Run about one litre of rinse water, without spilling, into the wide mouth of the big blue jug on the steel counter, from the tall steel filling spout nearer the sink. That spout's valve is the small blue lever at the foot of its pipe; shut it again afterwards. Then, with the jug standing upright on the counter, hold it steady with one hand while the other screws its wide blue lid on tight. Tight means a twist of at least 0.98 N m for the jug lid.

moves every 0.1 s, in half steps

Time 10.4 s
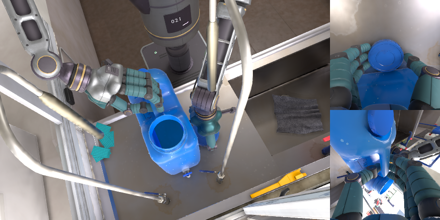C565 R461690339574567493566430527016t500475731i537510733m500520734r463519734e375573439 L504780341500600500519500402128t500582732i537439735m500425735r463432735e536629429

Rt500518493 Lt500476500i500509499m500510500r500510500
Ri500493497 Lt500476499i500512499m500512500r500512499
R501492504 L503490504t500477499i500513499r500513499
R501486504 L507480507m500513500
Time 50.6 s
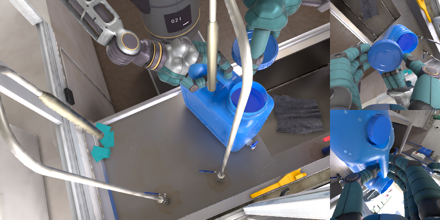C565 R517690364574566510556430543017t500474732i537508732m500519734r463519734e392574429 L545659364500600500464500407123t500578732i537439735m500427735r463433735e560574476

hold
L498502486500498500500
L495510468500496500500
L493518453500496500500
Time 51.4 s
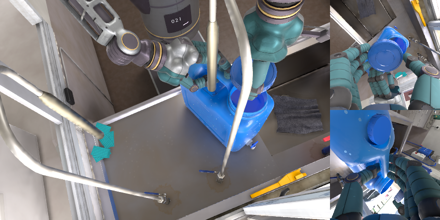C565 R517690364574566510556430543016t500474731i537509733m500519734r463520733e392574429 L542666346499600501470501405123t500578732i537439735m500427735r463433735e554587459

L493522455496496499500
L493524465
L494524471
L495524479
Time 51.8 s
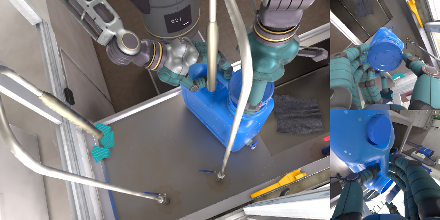C565 R517690364574566510556430543016t500474731i537509733m500519734r463520733e392574429 L540671339500600501471501404123t500578732i537439735m500427735r463433735e549594450

L498522486
L499518494
L502514500
L503508504
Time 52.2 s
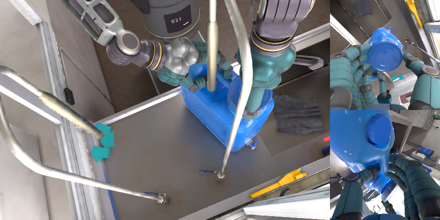C565 R517690364574566510556430543016t500474731i537509733m500519734r463520733e392574429 L540677336500600500471500404123t500578732i537439735m500427735r463433735e549597448

L503506504
hold
hold
hold
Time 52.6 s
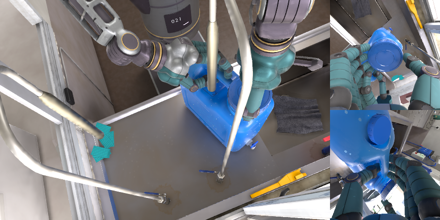C565 R517690364574566511556430543016t500474731i537509733m500519734r463520733e392574429 L540677336500600500471500404123t500578732i537439735m500426735r463433735e549596449

hold
L501496504
L501498504
L501500504
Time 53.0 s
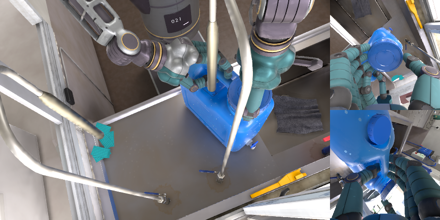C565 R517690364574566511556430543016t500474731i537509733m500519734r463520733e392574429 L540678336500600500471500404123t500578732i537439735m500426735r463433735e550596449

L501504504
L501506504
L501508504
L501508504
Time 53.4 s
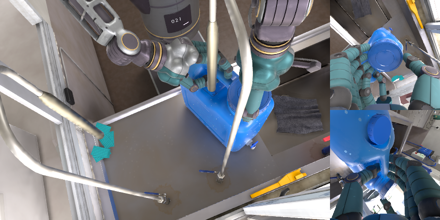C565 R517690364574566511556430543016t500474731i537509733m500519734r463520733e392574429 L540679336500600500471500404123t500578732i537439735m500426735r463433735e550596449

L501508504
L501508504
L501508504
L501508504
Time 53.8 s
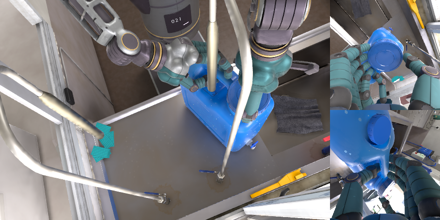C565 R517690364574566511556430543016t500474731i537509733m500519734r463520733e392574429 L540682336500600500471500404123t500578732i537439735m500426735r463433735e551597449

L503508504
L503508504
L501508504
R499500504 L500508502t500478498r500512500
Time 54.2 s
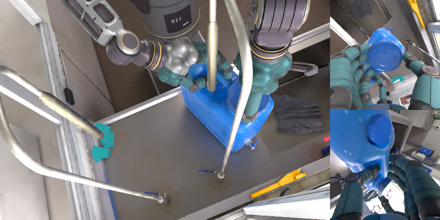C565 R517690364574566510556430543016t500474731i537509733m500519734r463520733e392574429 L540684337500600500471500404123t500578732i537439735m500426735r463433734e551597449

L500510502
R498490502500500500500 L500496502
hold
hold
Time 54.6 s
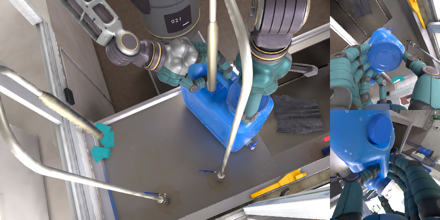C565 R517690364575566510556430544016t500474731i537509733m500519734r463519733e391574429 L540684336500600501471501404123t500578731i537439735m500426735r463432735e551598448

hold
L503498504
hold
R500492502 L503498504498508500500
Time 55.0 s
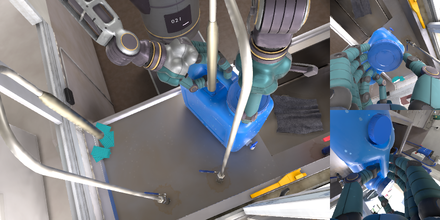C565 R517690364575566510556430544017t500474731i537509733m500519734r463519733e391574429 L540684336500600501471501404123t500578731i537439735m500426735r463433735e551598448

R500494502 L502498502496520501500
L502500502496538501500
R500496502 L502500502498558500500
L502500500498570500500
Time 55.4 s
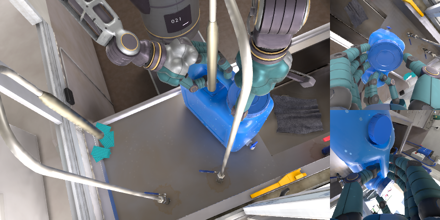C565 R517690364575566510556430544016t500474731i537509733m500519734r463519733e391574429 L540684336500600501447501415123t500578731i537439735m500427735r463433735e552599448

R498498502 L500500500496572501500
Ri500497499m500489496r500490498 L502500500496572501500
L502500500498572500500
L502500500498572500500
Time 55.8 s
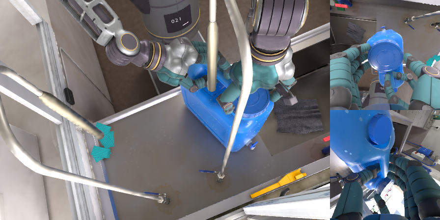C565 R517690364575566510556430544017t500474731i537509733m500519734r463520734e391574429 L539684335500600500408501461123t500578731i537439735m500427735r463433735e553602447

R501500504 L500500502498572500500
L502500502498572500500
L500500502498572500500
L500500502498572500500e503512493
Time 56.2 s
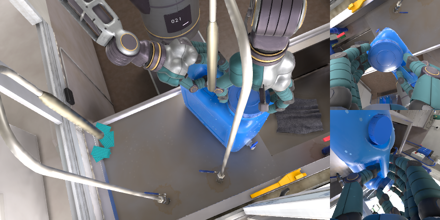C565 R517690363575565510556430544016t500475731i537509733m500519734r463520734e391574429 L539684335500600500400500508123t500579731i537440735m500427735r463434735e555604446

L500500502498572500500
L502500502498556500500
L505500503498526500500
hold
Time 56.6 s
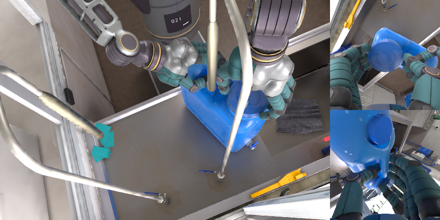C565 R517690363575565510556430544016t500475731i537509733m500519734r463520734e391574429 L538684335500600499411500545123t500579731i537440735m500428735r463434735e556605446

hold
L501496504500500500500
hold
hold
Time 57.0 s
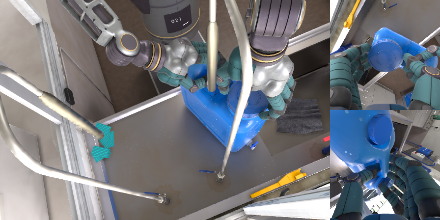C565 R517690363575565510556430544016t500475731i537509733m500519734r463520734e391574429 L538684335500600500411500545123t500579731i537440735m500428735r463434735e556605446

hold
L503498504t500480500i500509499m500509500r500508500
L505500503498498500500t500492500i500504500m500504500r500503500
Lt500501500i500499500m500499500r500499500
Rt500518493m500488495r500489496 Lt500501500i500499500m500499500r500499500
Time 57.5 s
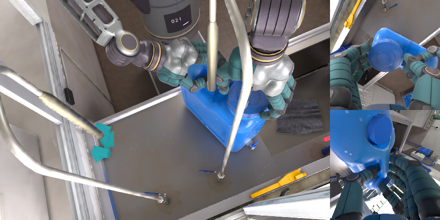C565 R517690363575565510556430544016t500475731i537509733m500519734r463520734e391574429 L538684335500600499411501545126t500581731i537439735m500427735r463433735e556604446

L504498501500498502500t500501500i500498500m500498500r500498500
L502498502500496500500t500501500i500497500m500497500r500497500
L503498504500484500500t500503500i500495500m500495500r500495500
L501498506498468500500t500509501i500484500m500490500r500487500
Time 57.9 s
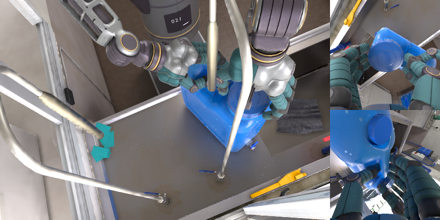C565 R517690363575565510556430544016t500475731i537509733m500519734r463520734e391574429 L539684335500600500407500537133t500584731i537435735m500423735r463429735e556605446

L501496508498440500500t500511501i500480500m500491500r500486500
L501496508500416500500t500506501m500495500
L499496506500406502500t500499500
L499498506500404502500t500495500
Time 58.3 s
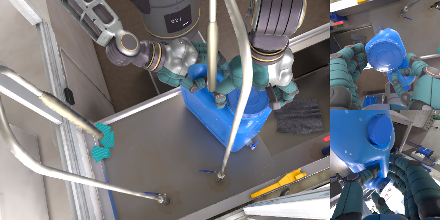C565 R517690363575565510556430544016t500475731i537509733m500519734r463520734e391574429 L539685336500600500403500476146t500590732i537417735m500416735r463417735e555602447

L501496508498404502500
L501496508498404502500
L501494508498406502500e483488496
L501496506500406502500
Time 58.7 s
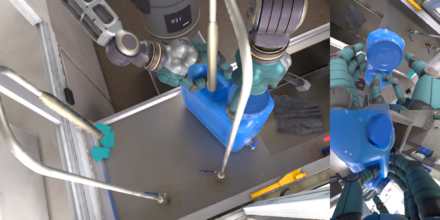C565 R517690363575566510556430544016t500475731i537509733m500519734r463520734e391574429 L539685337499600499444499417143t500587732i537416735m500416735r463416735e553599449

L501494504500418500500
L501496506500454500500
hold
hold
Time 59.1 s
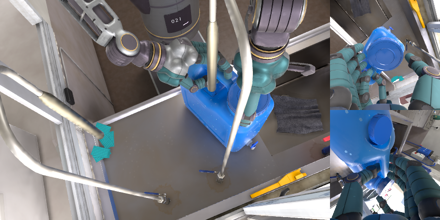C565 R517690363575566510556430544016t500475731i537509733m500519734r463520734e391574429 L539684337500600499472499404143t500587732i537416735m500416735r463416735e552597449

L503498504500502500500
hold
hold
Lt500496500i500503499m500503499r500503499
Lt500495500i500504499m500504499r500504499
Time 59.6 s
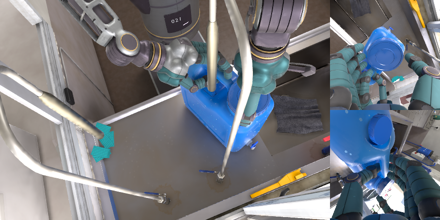C565 R517690363575566510556430544016t500475731i537509733m500519734r463520734e391574429 L539685337500600499471499404139t500586732i537418734m500418735r463418734e552597449

L500496502500502500500i500504500m500504500r500505500
Lt500497500i500506500m500506500r500506500
L501496504t500498500i500506500m500506500r500506500
Lt500497500i500505500m500505500r500505500
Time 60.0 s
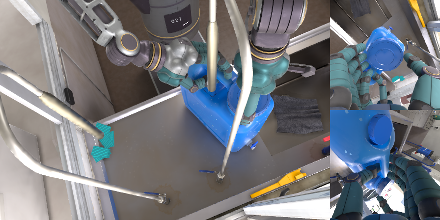C565 R517690363575566510556430544016t500475731i537509733m500519734r463520734e391574429 L539685337500600500471500404131t500582732i537425734m500423734r463425734e552597449

Lt500496500i500506500m500500501r500506500
L501496504500502500500t500496500i500505500m500499500r500506500
Lt500501500i500505500r500505500
Li500505500r500505500
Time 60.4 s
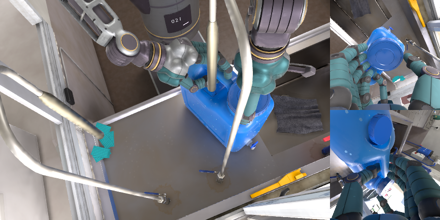C565 R517690363575566510556430544016t500475731i537509733m500519734r463520734e391574429 L539684337500600500470500405130t500581732i537430734m500423735r463431734e552597449

Li500505500r500505500
L501496504498502500500i500505500r500505500
Li500505500r500501500
L500496502500504500500i500505500
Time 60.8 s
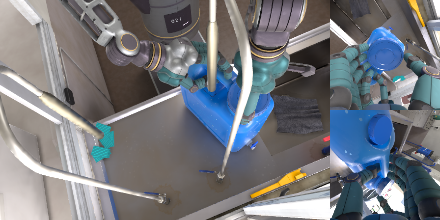C565 R517690363575566510556430544016t500475731i537509733m500519734r463520734e391574429 L539684337500600499469499405131t500582732i537435734m500423734r463434734e552597450

L500498502500514500500t500492500i500502500m500503500r500502500
L500498502500530498500t500483500i500506500m500507500r500507500
L502498502500560498500t500476499i500510499m500511500r500511499
L504498501500588500500t500476499i500512499m500511500r500512499
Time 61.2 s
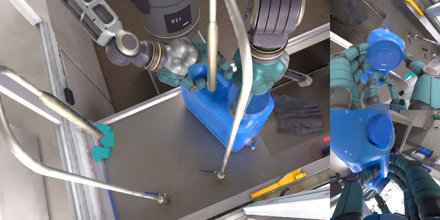C565 R517690363575566510556430544016t500475731i537509733m500519734r463520734e391574429 L538685337500600500440500420125t500578732i537435734m500424734r463434734e553598449

L504498501500600500500i500513499m500512500r500513499
L506498501498602498500t500477499
L506498501498600498500i500513499
L506498501500596498500
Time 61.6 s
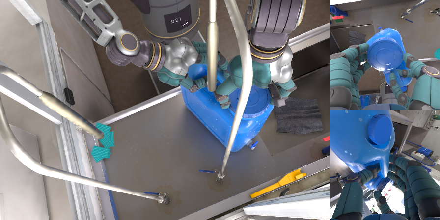C565 R517690363575566510556430544016t500475731i537509733m500519734r463520734e391574429 L538685337500600499401500484125t500578731i537435735m500425734r463435734e557601449

L506498499500594498500e498522484
L504498499500594498500
L504498499500576498500
L506498499500540498500
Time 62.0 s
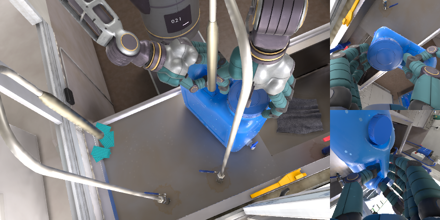C565 R517690363575566510556430544016t500475731i537509733m500519734r463520734e391575429 L538685336499600500411499545125t500578731i537436735m500425734r463435734e558604447

Rt500517493i500498499m500487494
hold
hold
L501498504500500500500
hold
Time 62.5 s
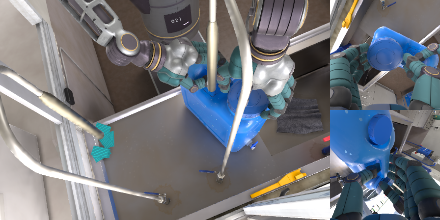C565 R517690363575566510556430544016t500475731i537509733m500519734r463520734e391575429 L538685336499600500412499547125t500578731i537436735m500425734r463435734e558605447

hold
hold
L501496504500500500500
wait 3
L502496502498498500500t500482500i500509499m500508500r500509500
L504496499498496498500t500494500i500503500m500503500r500503500
